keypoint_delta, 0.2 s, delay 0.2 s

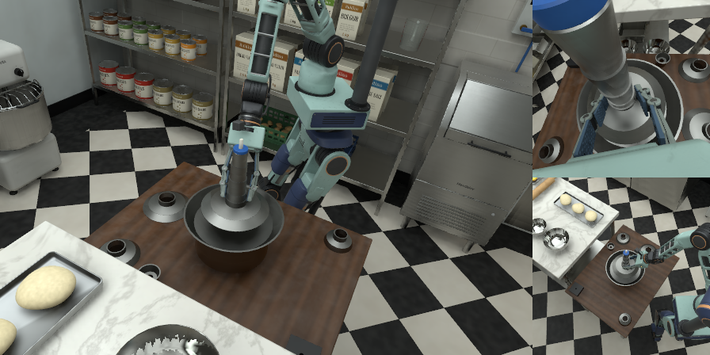R -1 654 782, -8 75 -66, -100 -2 10, 58. Base. Camera 866, 7 60 79, 99 -12 0

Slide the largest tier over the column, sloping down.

R500504501487501501512501498
